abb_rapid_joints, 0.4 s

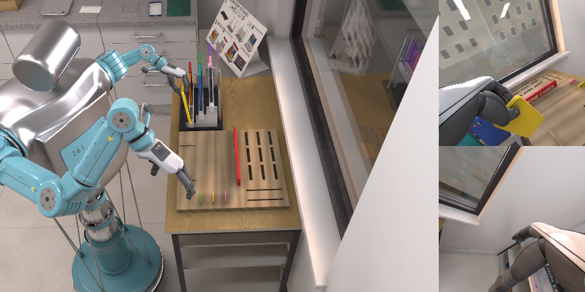R joints 96 6 -42 76 42 -115 44, 538 -74 606, 0 0 -100, 100 0 0, 96, tips 15 -12 123, 21 106 124, 4 106 125. L joints -53 3 77 127 89 -62 -19, 114 514 276, 35 -18 -92, -84 -50 -21, 0, tips 17 -44 122, 21 -56 123, 3 -54 123. Torso joints 460. Base. Camera 989 -552 1466, -36 56 -75, 84 54 0
T_ROB_R: MoveAbsJ [95.6,6.4,-42.5,76.4,42.4,-115.3,43.9], vmax, fine, tool0;
T_ROB_R: g_MoveTo 96.0;
T_ROB_R: Set_thumb [15.0,-12.0,123.1];
T_ROB_R: Set_index [21.2,105.6,124.3];
T_ROB_R: Set_middle [4.0,106.3,125.3];
T_ROB_L: MoveAbsJ [-52.6,3.2,76.6,126.9,89.4,-61.6,-19.1], vmax, fine, tool0;
T_ROB_L: g_MoveTo 0.0;
T_ROB_L: Set_thumb [17.1,-43.6,121.8];
T_ROB_L: Set_index [21.2,-56.5,123.0];
T_ROB_L: Set_middle [3.5,-53.8,123.2];
Set_torso [460.2];
Set_base [0.0,0.0,0.0];

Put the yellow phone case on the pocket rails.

T_ROB_L: MoveAbsJ [-48.7,6.2,81.5,100.4,105.4,-67.9,-45.7], vmax, fine, tool0;
T_ROB_L: Set_thumb [17.6,-51.2,118.8];
T_ROB_L: Set_index [20.8,-51.4,121.1];
T_ROB_L: Set_middle [4.1,-50.7,121.8];
Set_base [-0.1,0.2,0.0];
